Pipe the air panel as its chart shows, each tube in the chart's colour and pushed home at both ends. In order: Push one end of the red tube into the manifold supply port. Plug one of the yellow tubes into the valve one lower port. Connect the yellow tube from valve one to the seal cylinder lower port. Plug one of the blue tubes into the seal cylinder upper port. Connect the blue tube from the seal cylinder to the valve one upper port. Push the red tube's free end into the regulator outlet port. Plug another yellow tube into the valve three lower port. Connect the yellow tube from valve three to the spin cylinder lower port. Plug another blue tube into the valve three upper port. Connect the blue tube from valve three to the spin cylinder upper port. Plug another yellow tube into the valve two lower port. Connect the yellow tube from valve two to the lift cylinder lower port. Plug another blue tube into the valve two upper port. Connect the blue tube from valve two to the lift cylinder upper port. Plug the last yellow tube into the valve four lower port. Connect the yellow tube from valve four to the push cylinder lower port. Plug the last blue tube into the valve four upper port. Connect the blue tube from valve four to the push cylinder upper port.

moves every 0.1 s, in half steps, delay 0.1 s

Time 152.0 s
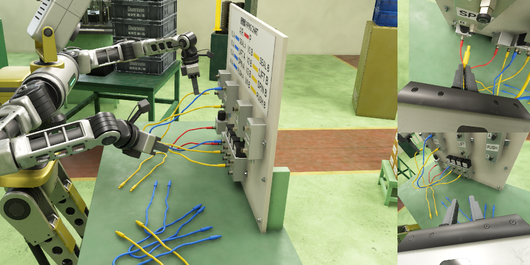C523 R483622503552551568579500439027e387607442 L507633654520598502511500401005e433598683

L521500504
L518498501501500497500
L514498502
L510498502
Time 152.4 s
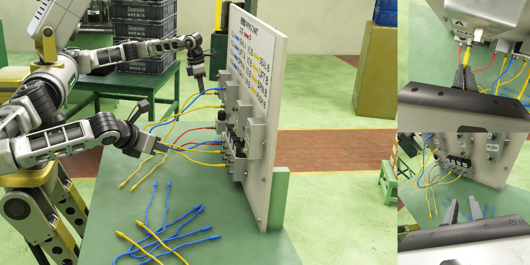C523 R483622503552551568579500439027e387607442 L512633654521598502512500401005e436598680

L507500501
hold
hold
hold
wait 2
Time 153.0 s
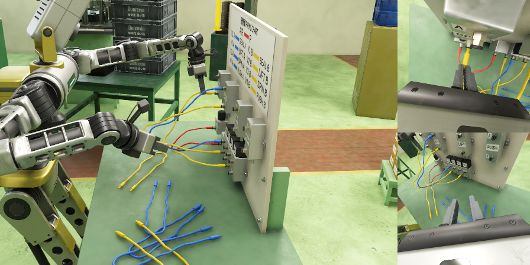C523 R483622503552551568579500439027e387607442 L513633655521598502512500401005e436598679

L514500502500500496500
L524500505501500493500
L533498505
L537498505500498491500
L539498504501498488500
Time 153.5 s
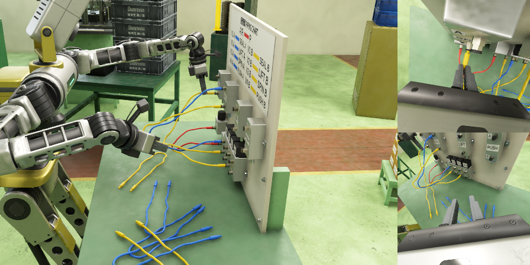C523 R483622503552551568579500439027e387607442 L514633655521598503511500401005e438597678

L540500506502498486500
hold
hold
hold
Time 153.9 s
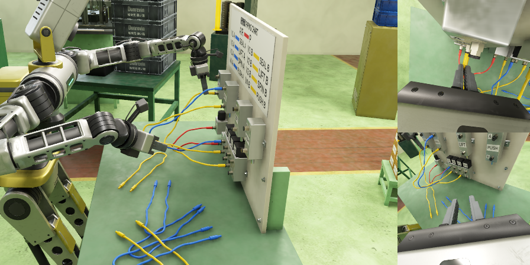C523 R482622503553551568579500439027e387607442 L515633655521598503512501401005e439597677

L533498505
L521498504500500491500
L509500500500500496500
L497502499499500498500
L490500498498500501500
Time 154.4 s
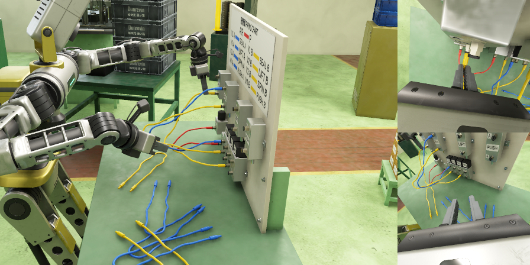C523 R483622503552551568579500439027e387607442 L515633655521598503512501401005e439597677

L492500497
hold
L499500498
L502500499500502500500
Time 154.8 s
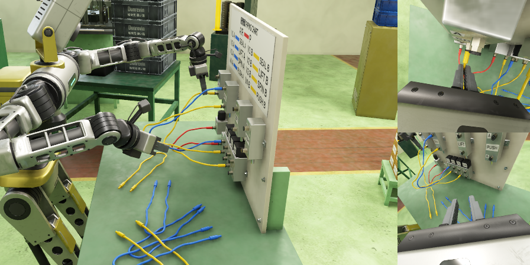C523 R483622503552551568579500439027e387607442 L514633655521598503512500401005e437597679

L502500499
hold
hold
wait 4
R508510527494492505500 L500500500500500500521
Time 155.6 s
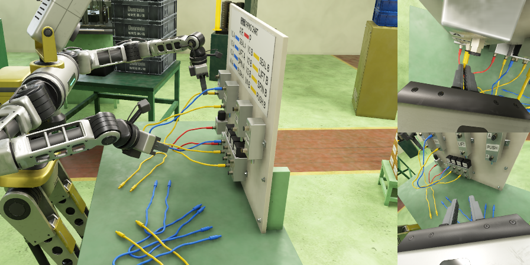C523 R483622503552551568579500439027e387607442 L514633655521598503511500401005e438597678

R517522556484482509500
R526538581479472512500 L500500500
R529550594475466513500 L500494500
R529562599473466514500 L496474500
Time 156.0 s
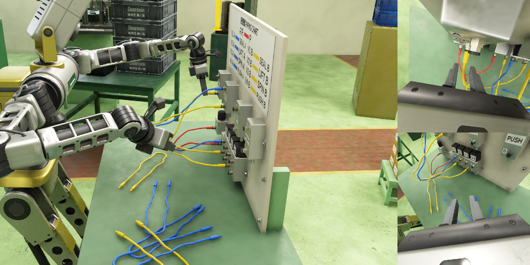C523 R488628516537563569588499453027e401601442 L514633655521598503511500401026e438597678

R529574592473468512500 L487454499499500498500
R527584584475470507500e621474555 L470438502500506491500
R525590579476472504500e614480567 L455438507502516484500
R524594573477474504500 L438464513501528473500
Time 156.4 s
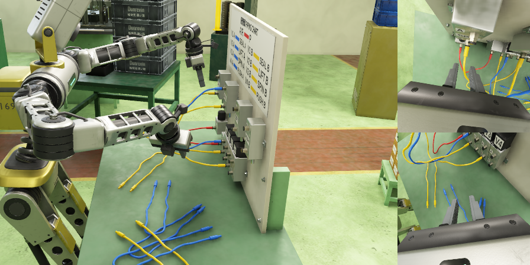C523 R494645536515578561597500475027e430594451 L510622655526597502508500400026e435594680

R524598568479476503500 L424492517498538461500
R522602563481478502500 L415508516494544457500
R517600558483482501500 L412510514492546458500
R513584544488490499500 L413510511488546459500
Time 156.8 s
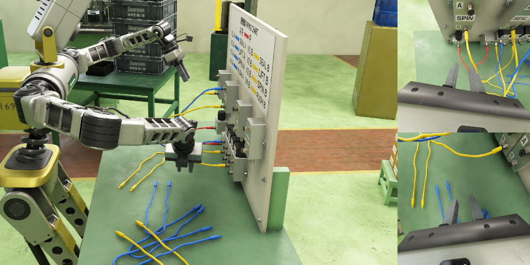C523 R499667550503587550600501493027e452596468 L493620659551585489479500402026e411598696

R506564528495496498500 L412510509486544458500
R501534513 L412508509483542462500
R502510504 L416506509480540465500e356486477
L434504510481532471500e399504475
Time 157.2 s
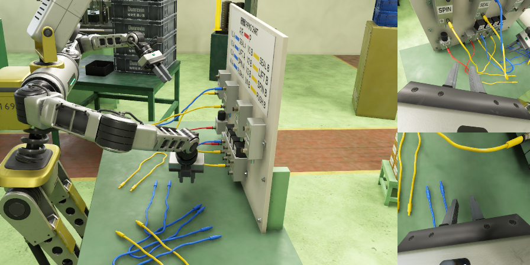C523 R500678556501588547600500497027e459602477 L474622661565565462449500414026e373597700

L451502509486524478500
L471502504492514488500
L489502500496506495500
hold
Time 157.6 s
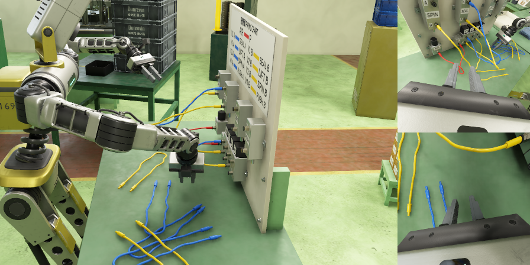C523 R500678556502588547600500497027e459602477 L465622662567551446437500422026e356598696

hold
hold
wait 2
R474512510
R448524521
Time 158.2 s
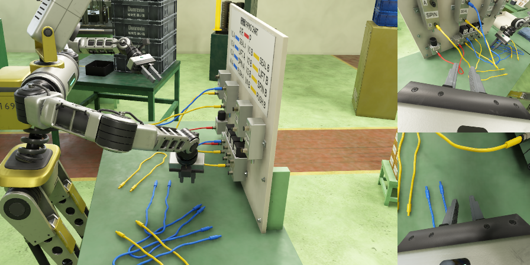C523 R500678556502588547600500497027e459602477 L465623662567551446437500423026e356598696

R435532527e502500504
R440538527e508500512 Le500498500
R462542517e509506516 L500500500
R484538509
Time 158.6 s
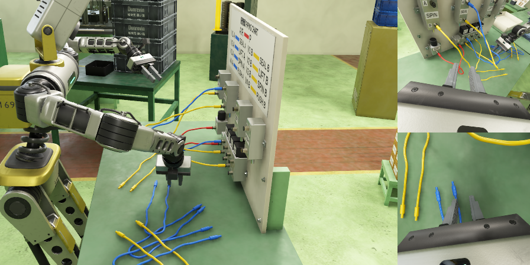C523 R488685561502588547600500497027e459602478 L465622662567551446437500423026e356597696

R497520503
hold
hold
hold
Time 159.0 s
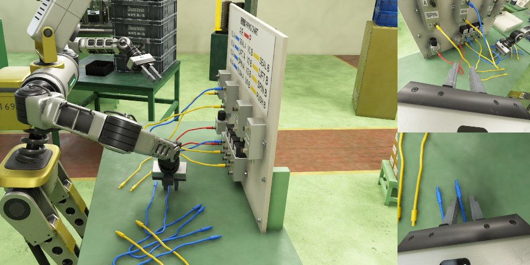C523 R486690562502588547600500497027e460604480 L465622662567551446437500422026e356598696

R500500500500500500474
hold
hold
hold
hold
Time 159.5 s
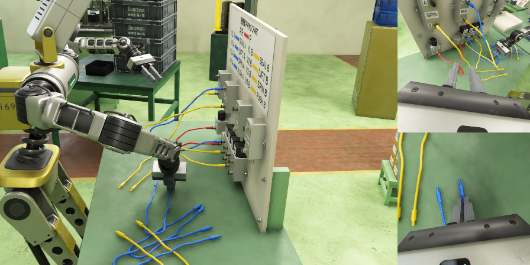C523 R486690562502588547600500497005e460604480 L465622662567551446437500423026e356598696

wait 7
R502472495500502500500
R506446489500508500500
R525436482500530500500
R543442478501552502500
